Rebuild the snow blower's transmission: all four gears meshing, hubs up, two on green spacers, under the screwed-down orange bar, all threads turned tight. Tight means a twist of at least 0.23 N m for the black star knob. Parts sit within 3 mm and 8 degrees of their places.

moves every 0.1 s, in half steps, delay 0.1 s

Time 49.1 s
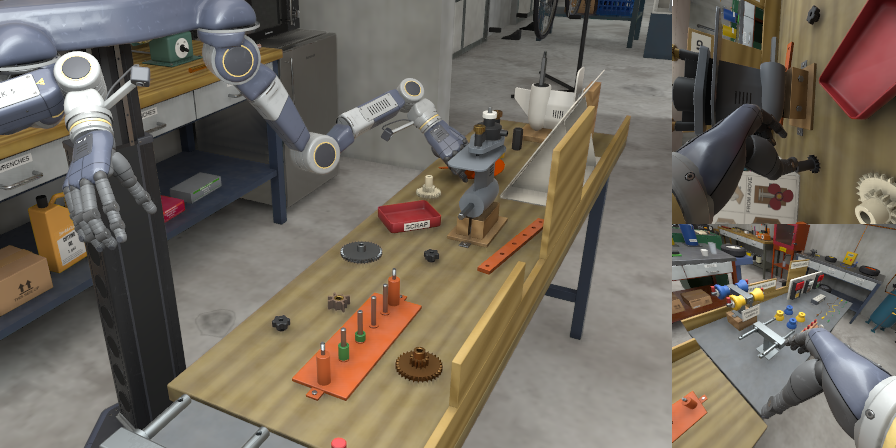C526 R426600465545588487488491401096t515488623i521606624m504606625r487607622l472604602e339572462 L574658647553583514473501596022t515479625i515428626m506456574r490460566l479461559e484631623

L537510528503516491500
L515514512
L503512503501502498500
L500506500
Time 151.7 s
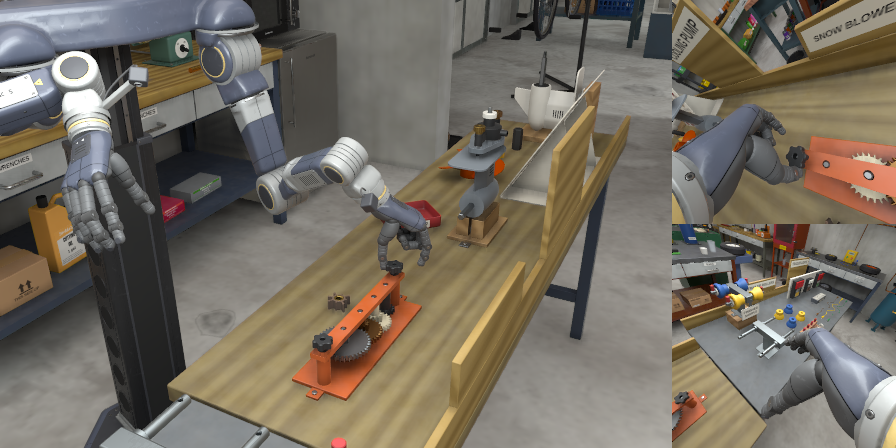C526 R425600465545588488488492401096t515488623i521606624m504606625r487607622l472604602e339573462 L529657535500600500401500486040t516494625i515421626m506456574r490460566l478460559e466642591

L525498502t499487499
L523498493t502486499
L520498484t506486500
L510498476t510488500
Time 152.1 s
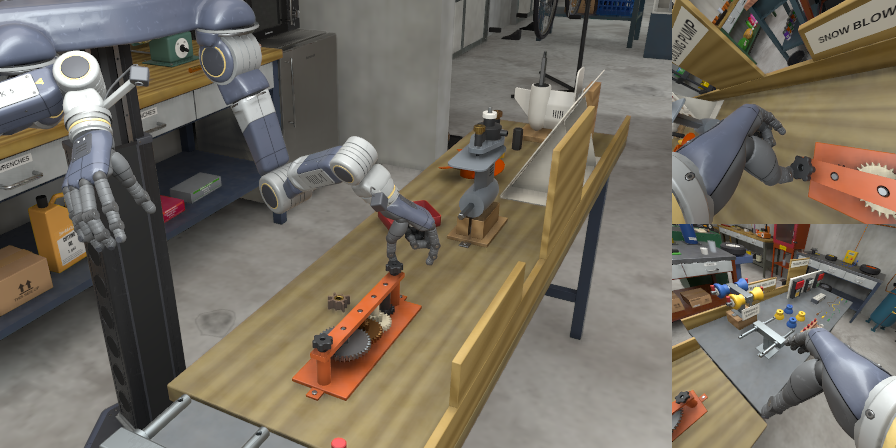C526 R426600465545588488488492401096t515488623i521606624m504606625r487607622l472604602e339573462 L534657536499600500401500485033t506487623i515421626m506456574r490460566l478460559e468641590

L502498471t512493500
L490500473t512500501
L482500479t509505501
L479500488t505508502
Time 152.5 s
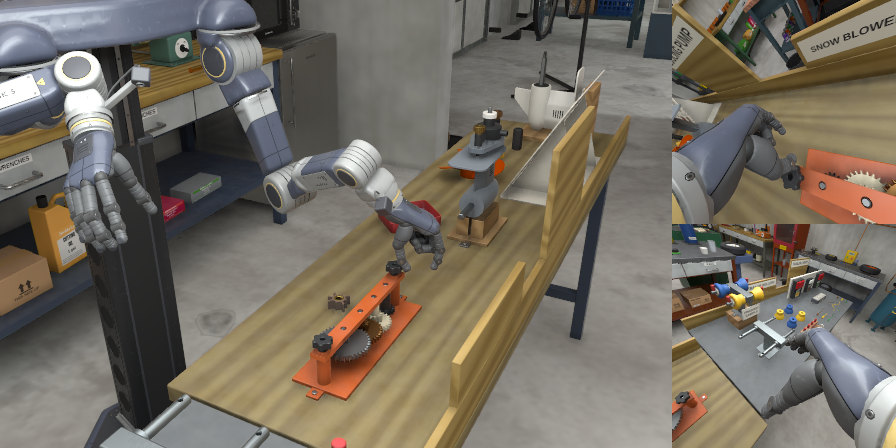C526 R426600465545588488488492401096t515488623i521606624m504606625r487607622l472604602e339573462 L534657530500600500401500485020t517474623i515421626m506456574r490460566l478460559e470640587

L475500498t502510501
L477500507t499511501
L482500515t496511501
L488500523t494509501
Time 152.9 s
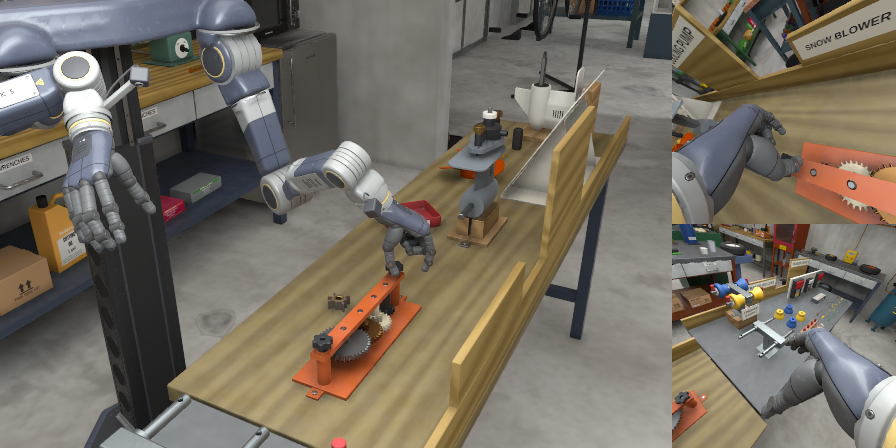C526 R426600465545588488488492401096t515488623i521606624m504606625r487607622l472604602e339573462 L530657529500600500401500485028t523482624i515421626m506456574r490460566l478460559e468641587

L493500527t492507500
L501502528t491503500
L510500527t491500499
L518500521t492496499
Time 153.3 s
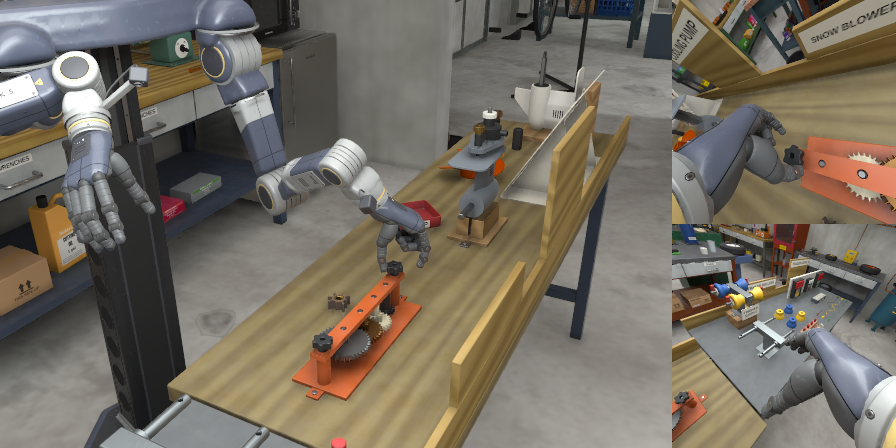C526 R425600465545588488488492401096t515488623i521606624m504606625r487607622l472604602e339573462 L528657534500600500401500485039t518493625i515421626m506456574r490460566l478460559e466642590

L523500514t494494499
L524498504t497491500
L523498493t500490500
L518498485t503489500
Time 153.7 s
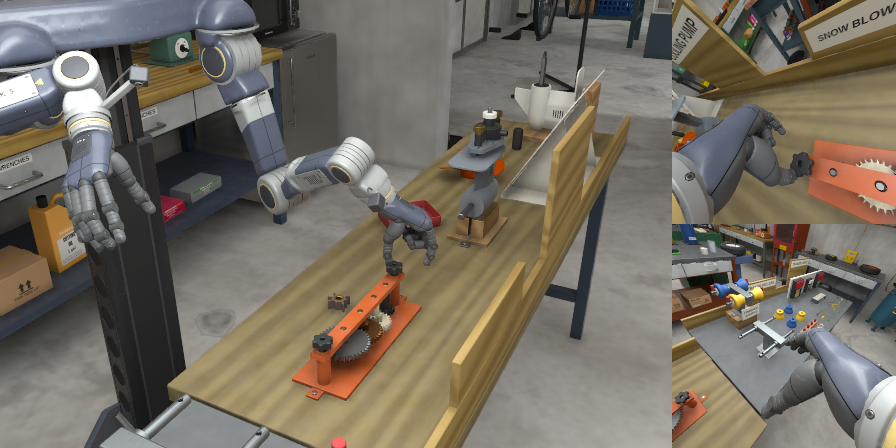C526 R426600465545588488488492401096t515488623i521606624m504606625r487607622l472604602e339573462 L532658536499600500401499485039t507493623i515421626m506456574r490460566l478460559e466642590

L512498477t508489501
L505498472t512489501
L498498470t516490502
L488500473t517497502
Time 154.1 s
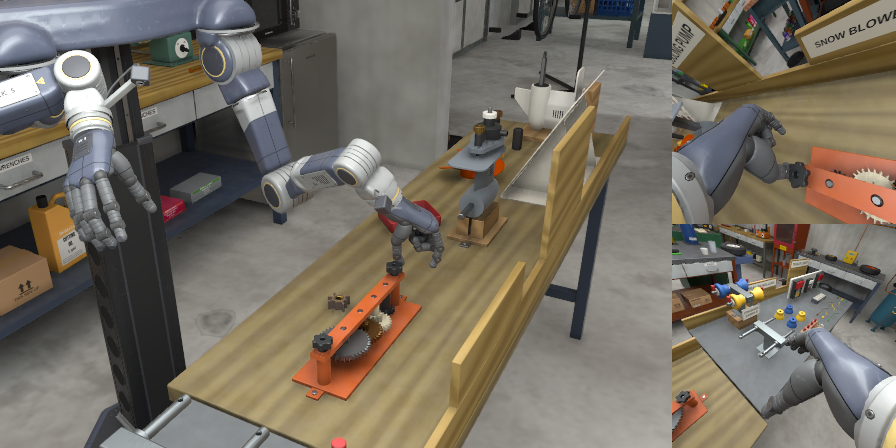C526 R426600465545588488488492401096t515488623i521606624m504606625r487607622l472604602e339573462 L535657533500600500401500486024t503477622i515421626m506456574r490460566l478460559e469640588

L479502482t516506502
L472502495t511511501
L475500506t506512501
L481498517t501511501
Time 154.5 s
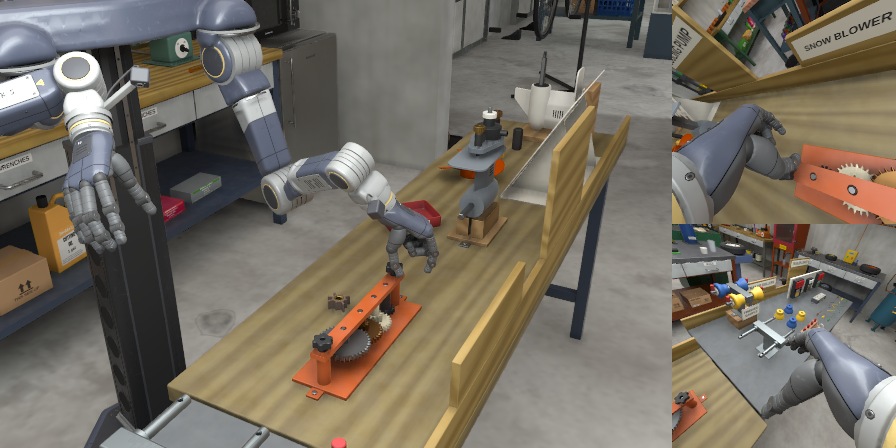C526 R426600465545588488488492401096t515488623i521606624m504606625r487607622l472604602e339573462 L531658529500600500401500486024t524478624i515421626m506456574r490460566l478460559e469640587

L487498521t497510501
L495500526t496508500
L502500526t494505500
L509500524t493502500
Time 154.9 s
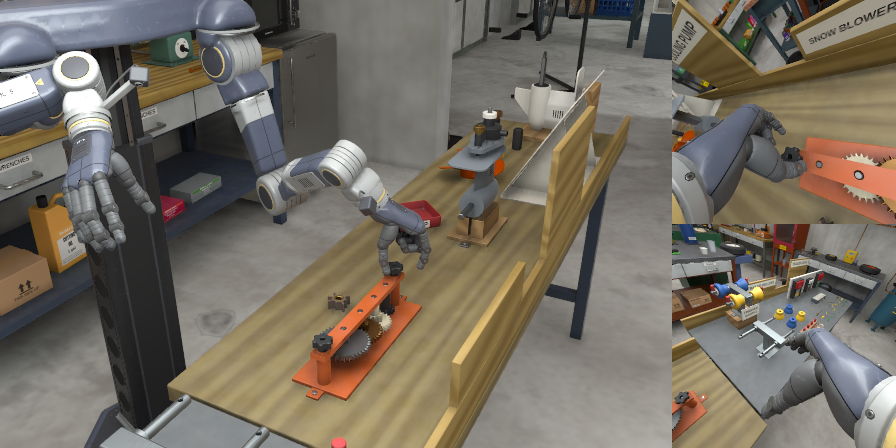C526 R426600465545588488488492401096t515488623i521606624m504606625r487607622l472604602e339573462 L528658533500600500401500485037t526491625i515421626m506456574r490460566l478460559e466642589

L516500520t492498500
L523498514t490494500e513496505
L526498505t489489500
L527500496t492485499
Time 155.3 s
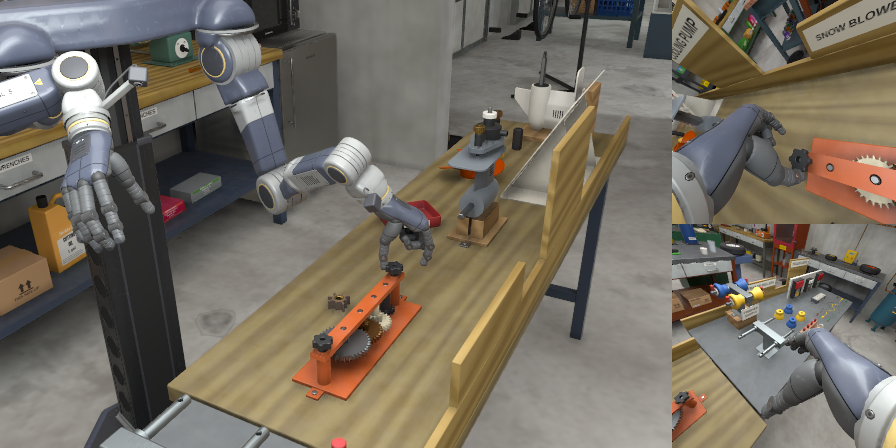C526 R425600465545588488488492401096t515488623i521606624m504606625r487607622l472604602e339572462 L531658536500600500401500486045t516499624i515421626m506456574r490460566l478460559e466642591

L524498487t498483499
L516498478t504482500
L507498473t509485500
L497498472t512489501
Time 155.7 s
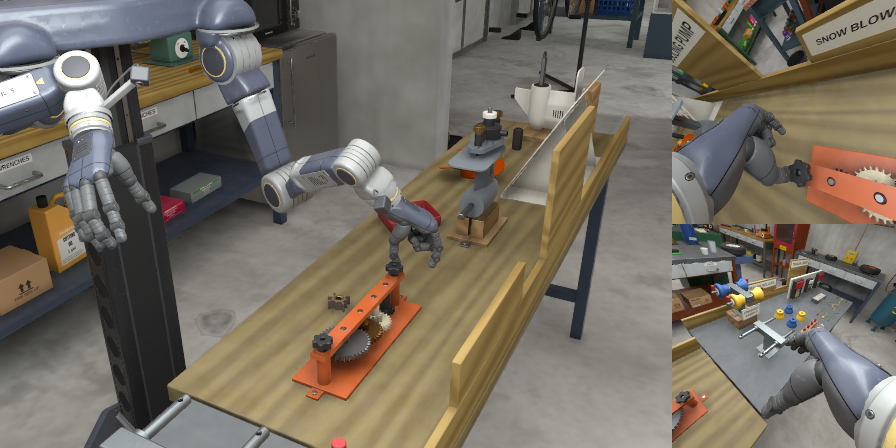C526 R426600465545588488488492401096t515488623i521606624m504606625r487607622l472604602e339573462 L534658534499600501401500486030t501484622i515421626m506456574r490460566l478460559e469641589

L488500475t516497502
L479500482t513505502
L475500492t511510502
L482500498t506514502
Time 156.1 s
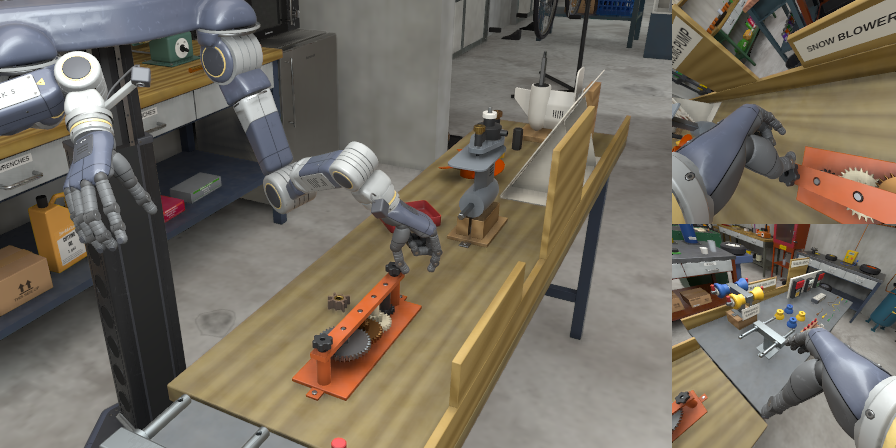C526 R426600465545588488488492401096t515488623i521606624m504606625r487607622l472604602e339573462 L532657529500600500401500485017t518471622i515421626m506456574r490460566l478460559e470640587

Lt502516502
Lt498518502
Lt494518502
Lt493513501
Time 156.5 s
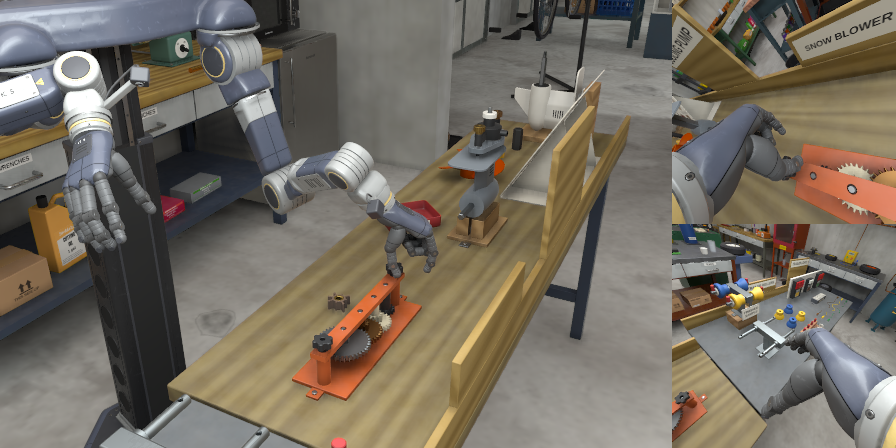C526 R426600465545588488488492401096t515488623i521606624m504606625r487607622l472604602e339573462 L531658529500600500401500485031t523484624i515421626m506456574r490460566l478460559e469640587

L491500507t493507500
L487498514t496497499
L488500521t495496499
L492500525t493496499
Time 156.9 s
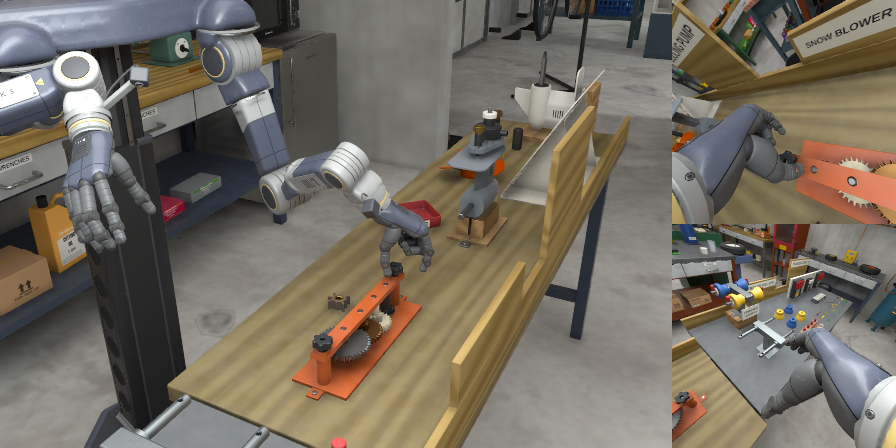C526 R426600465545588488488492401096t515488623i521606624m504606625r487607622l472604602e339572462 L529658530500600500401500485036t522489625i515421626m506456574r490460566l478460559e468641588

L495498521t489497500
Lt487497500
Lt485496499
Lt484496499
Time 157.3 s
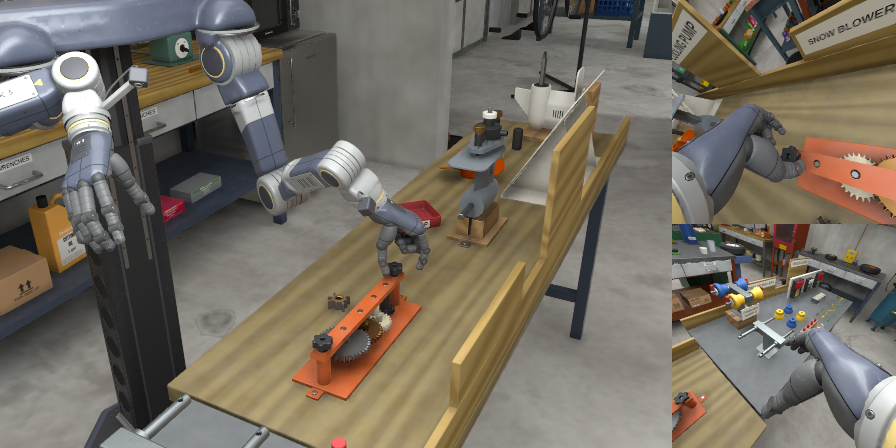C526 R425600464545588488488492401096t515488623i521606624m504606625r487607622l472604602e339572462 L528658532500600499401500485034t524488625i515421626m506456574r490460566l478460559e466642590

L501500509t482495498
L494500492t480495498
L486500480t480494498
L480496497t483496498
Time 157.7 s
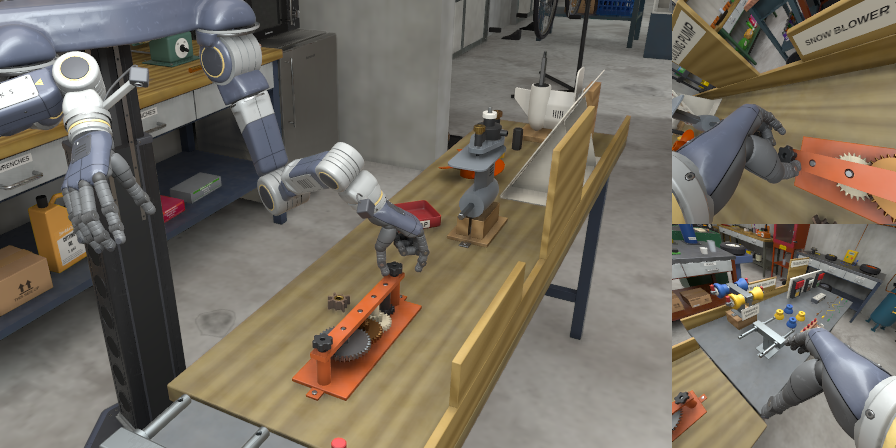C526 R426600465545588488488492401096t515488623i521606624m504606625r487607622l472604602e339572462 L527658529500600500401500485031t514485624i515421626m506456574r490460566l478460559e466642589

L481496519
L488498517t506502501
Lt512503502
Lt511503502
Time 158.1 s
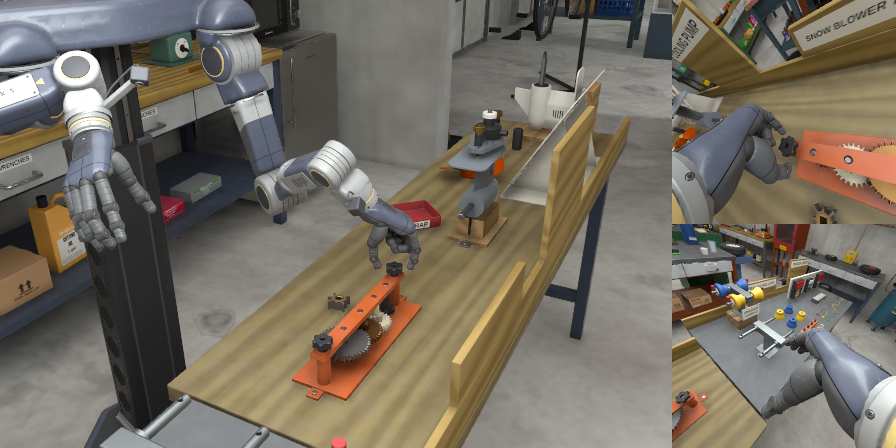C526 R426600465545588488488492401096t515488623i521606624m504606625r487607622l472604602e339572462 L523657532500600500401500485030t506483623i515421626m506456574r490460566l478460559e465642590

hold
hold
hold
L499498502500528500500t501494500i500505500
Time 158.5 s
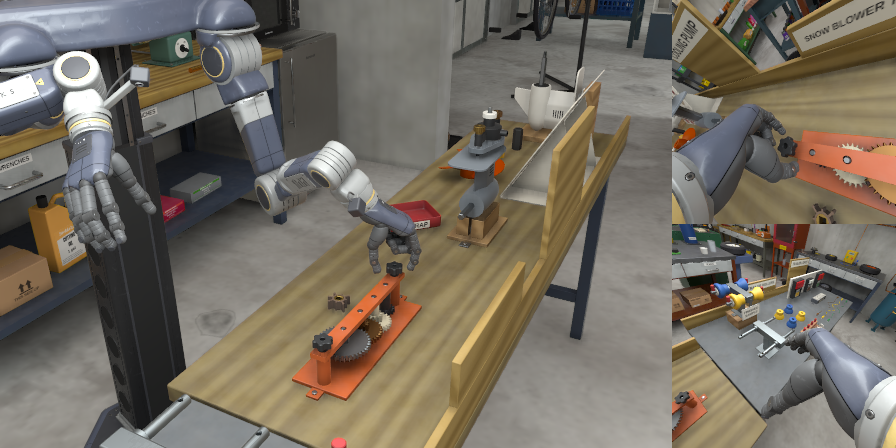C526 R426600465545588488488492401096t515488623i521606624m504606625r487607622l472604602e339573462 L523657531500600500401500485032t514485625i515421626m506456574r490460566l478460559e465642590

L499498502500550500500
L499498504498536499500i500505500
Lt500495500i500505500
Li500506500
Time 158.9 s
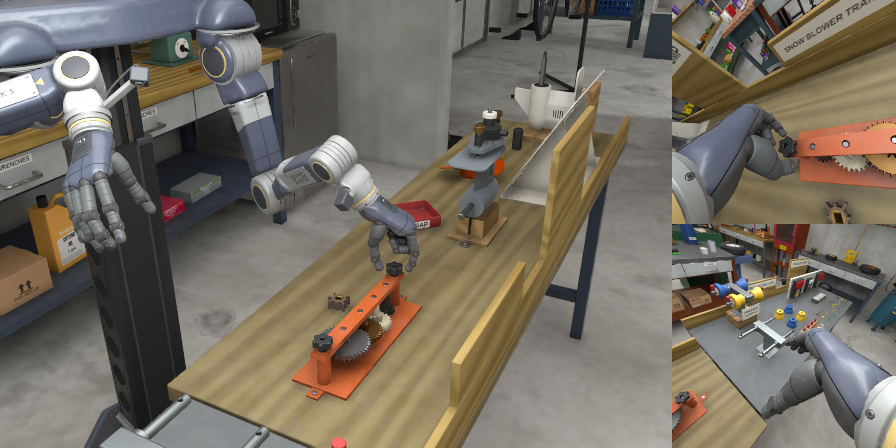C526 R426600465545588488488492401096t515488623i521606624m504606625r487607622l472604602e339573462 L523657531500600500401500510024t515480625i515426626m506456574r490460566l478460559e462644594

Lt500495500i500506500
Lt500495500i500506500
Lt500495500i500506500
Lt500495500i500501500
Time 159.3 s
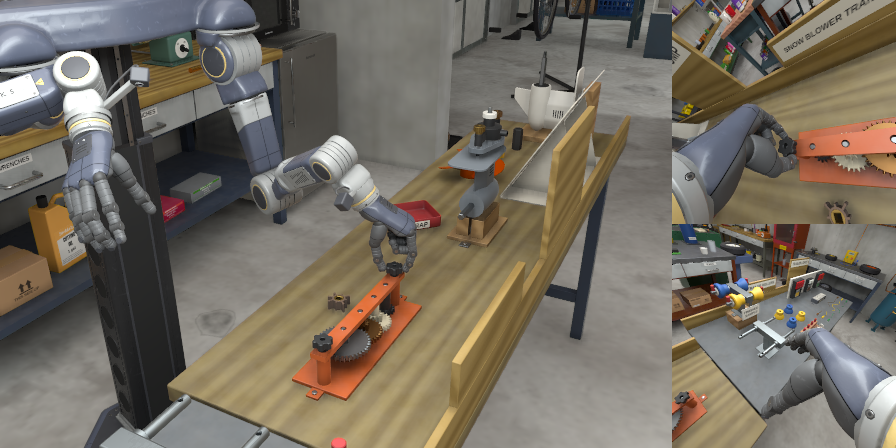C526 R426600465545588488488492401096t515488623i521606624m504606625r487607622l472604602e339573462 L523657531500600500400500510015t515474625i515432626m506456574r490460566l478460559e462644594

L499500502500506500500t500498499i500504499
L499500502500516500500t501488497i502514496m500500498r500500499l501500499
L499500502500526500500t502479493i503523492m501500497r500500497l501500497
L499498502500534500500m501500497
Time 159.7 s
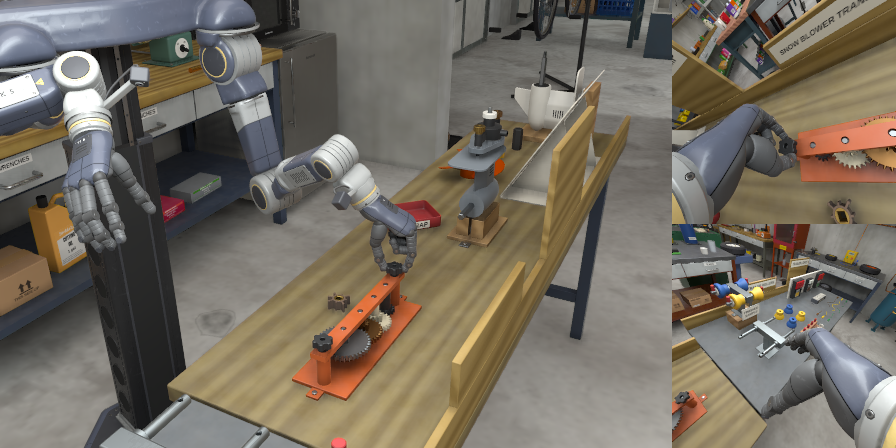C526 R426600465545588488488492401096t515488623i521606624m504606625r487607622l472604602e339573462 L524657531500600500402500518012t516472624i515434626m506456573r490460565l479460559e461644595

L500498500500540500500t500477492i504524491m500500497r500500497l501500497
L498498499500540500500t498474490i505528489m500500497r500500497
L498498499498532499500t498471488i506530487m500500497l500500498
L498498499498522499500t498468486i506534485m500500497r500500497l500500498
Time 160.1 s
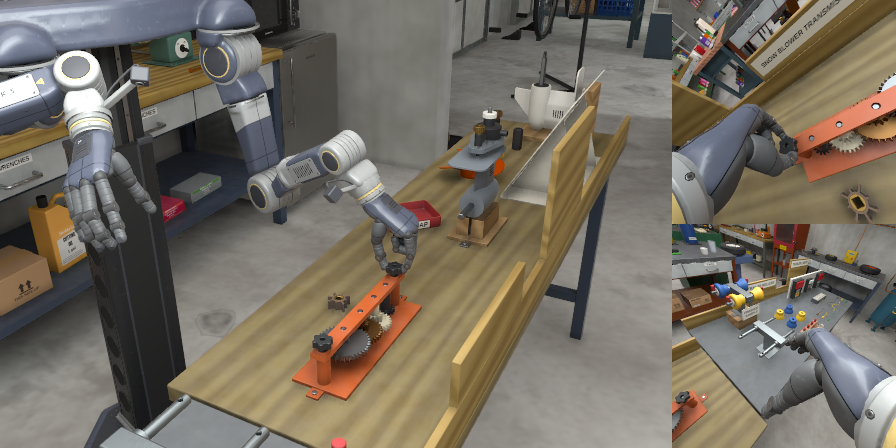C526 R426600465545588488488492401096t515488623i521606624m504606625r487607622l472604602e339573462 L524657532500600500410500544010t519471624i516435625m507456569r490460561l479460555e460645597

L498498499500518500500m500500497l500500498
L499498497500516500500i506534484m500500497r500499497l500499498
L499498497500514500500t497468486m500500497l500499498
L497498497500516500500
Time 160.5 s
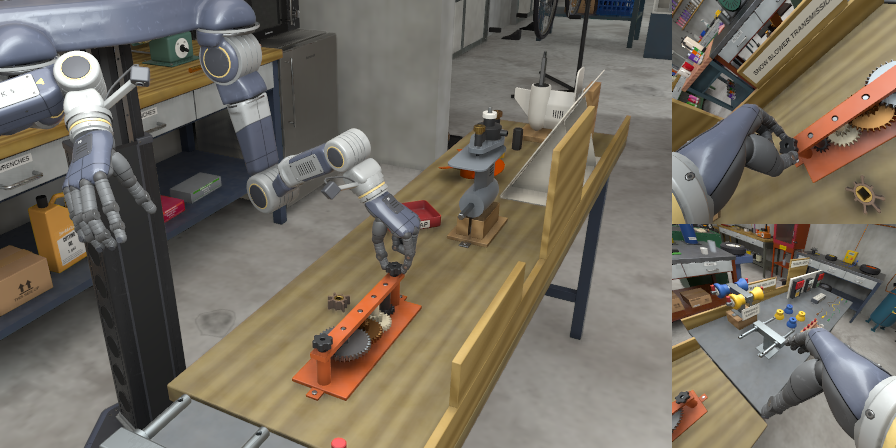C526 R426600465545588488488492401096t515488623i521606624m504606625r487607622l472604602e339573462 L524657532500600500416500555010t520471624i515435625m507456565r490460558l479460553e459645598

L497498497497524501500t495468486i506534484m500499498r500499499l500499499
L497498497497534501500
L497498497500532500500
L497498497500524500500r499499499
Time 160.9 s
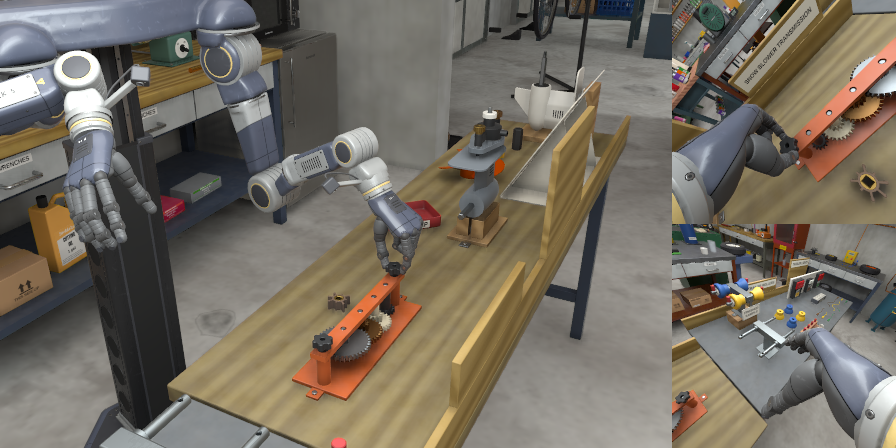C526 R426600465545588488488492401096t515488623i521606624m504606625r487607622l472604602e339573462 L524657532500600500428500569010t521471624i515435625m507455563r490459557l478459551e460645599

L496498499500518500500
L494498498500516500500t492468486r500498499
L495498496499516502500
L497498501500498500500
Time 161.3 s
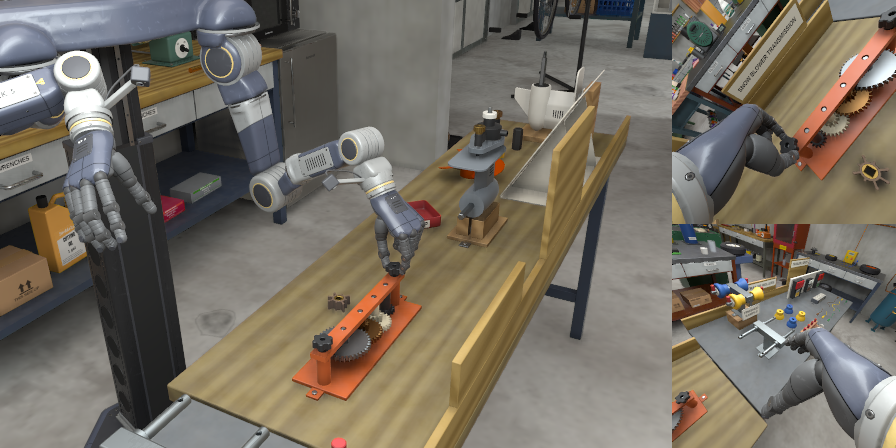C526 R426600465545588488488492401096t515488623i521606624m504606625r487607622l472604602e339573462 L524657532500600500437500577010t522470624i515435625m507455563r490457556l478458551e461645599

hold
Lt490468486
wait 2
Lt492472489i505530487
Lt495488496i502513496
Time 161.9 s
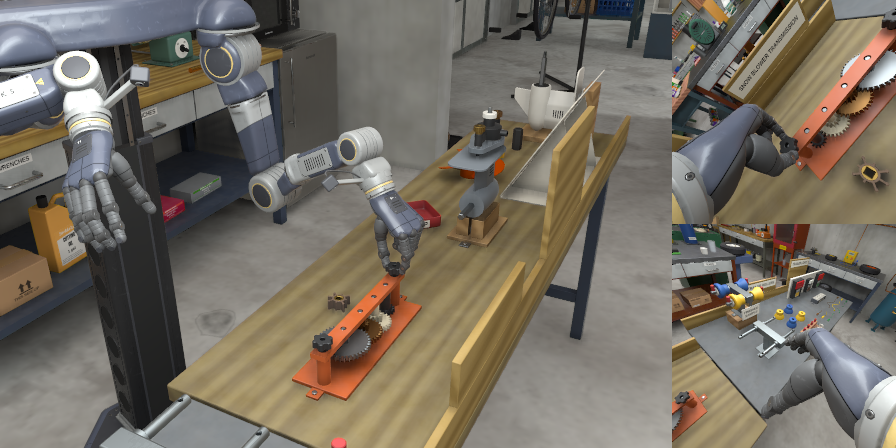C526 R426600465545588488488492401096t515488623i521606624m504606625r487607622l472604602e339573462 L524657532501600500434500575011t521470624i516435625m507455563r490457556l478458551e460645599

Lt500501500i499500500
L497496501t499502500i499498500
L499484502t499503500i500498500
L497468503t499503500i500497500
L489452509500498500500t497511500i500491500m500501504r500502504l500501501
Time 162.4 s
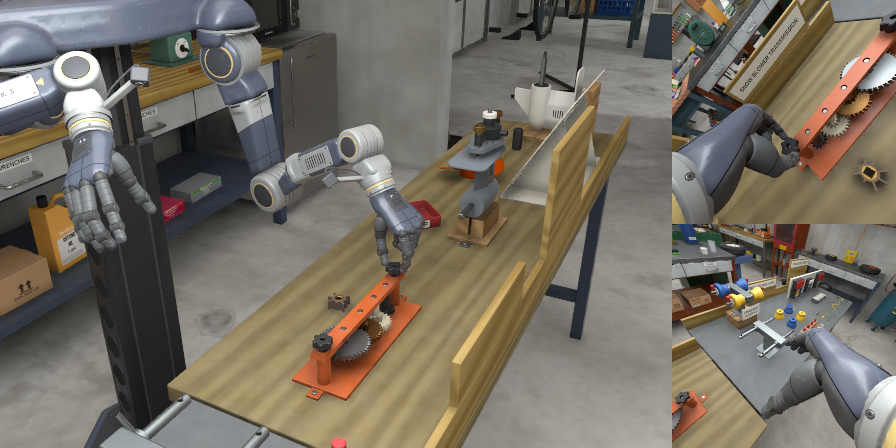C526 R426600465545588488488492401096t515488623i521606624m504606625r487607622l472604602e339573462 L524655532500600500435500576016t521474624i515431626m507455563r490457556l478458551e461645599

L478446516500490500500t496510500i500492500m500501506l501503503
L465450522500480500500t496507500m500500506r500502507l501502505
L452456528500472500500t497502500m500500506l500501503
L445462532500468500500m499501505l500500502
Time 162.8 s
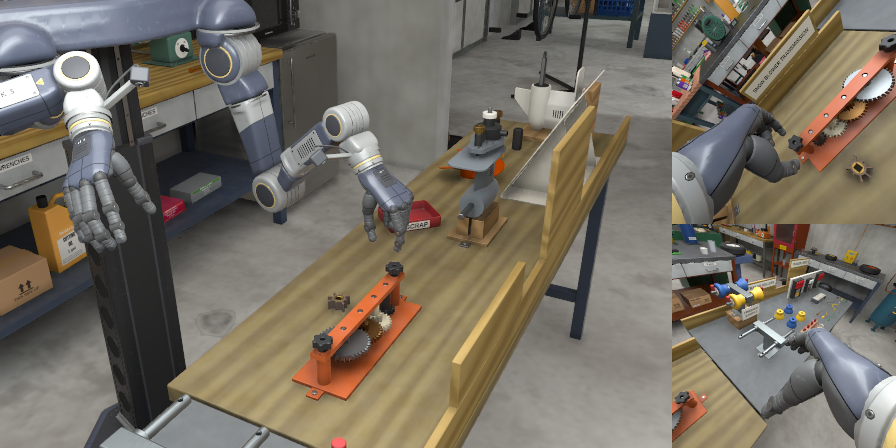C526 R426600465545588488488492401096t515488623i521606624m504606625r487607622l472604602e339573462 L518644535501600500427500568029t517483624i515423626m507456569r490459562l479461555e463644598

L444466534500466500500r500500502l500500502
L449472531502470501500m500500502r500500502
L455476527501474503500l500500502
L468482521501480503500r500500501
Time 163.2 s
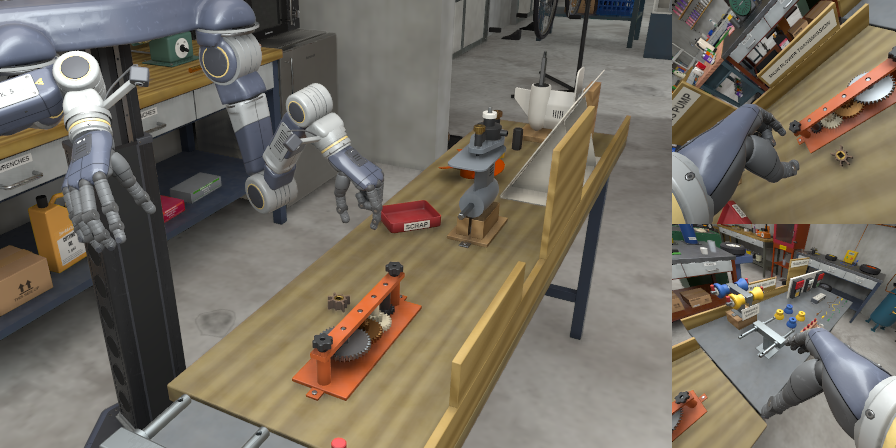C526 R426600465545588488488492401096t515488623i521606624m504606625r487607622l472604602e339573462 L506637542501600500413501549029t516484624i515423626m506457574r490460565l478461558e459645598

L478488514502488501500l501500502
L489494507500494500500
hold
hold
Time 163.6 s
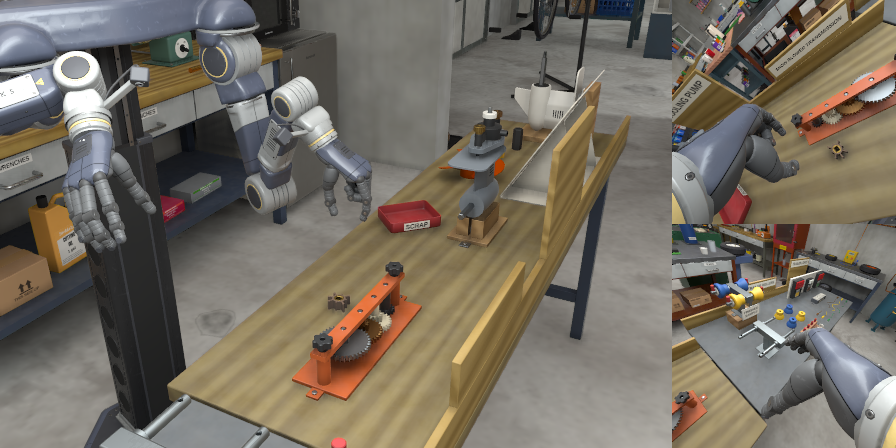C526 R426600465545588488488492401096t515488623i521606624m504606625r487607622l472604602e339573462 L502635544500600500409500542029t516484624i515423626m506456574r490460566l479461560e458645597

hold
hold
hold
hold
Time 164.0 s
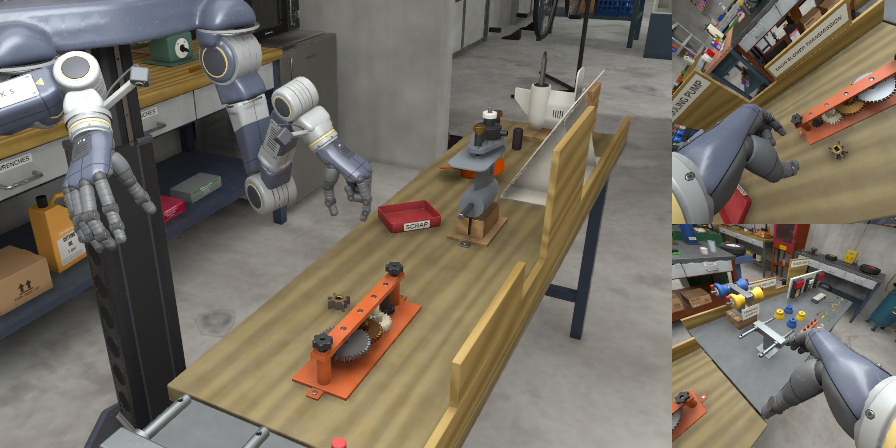C526 R426600465545588488488492401096t515488623i521606624m504606625r487607622l472604602e339573462 L502635544500600500409500542029t516484624i515423626m506456574r490460566l479461560e458645597

hold
hold
hold
hold
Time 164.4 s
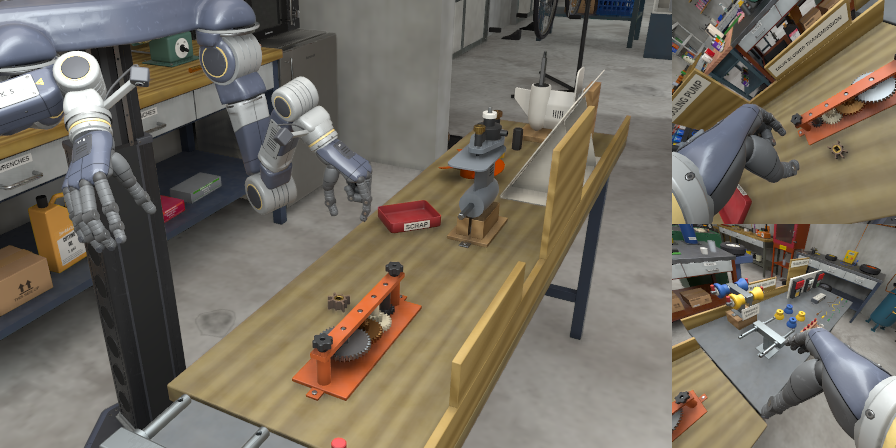C526 R426600465545588488488492401096t515488623i521606624m504606625r487607622l472604602e339573462 L502635544500600500409500542029t516484624i515423626m506456574r490460566l479461560e458645597

done
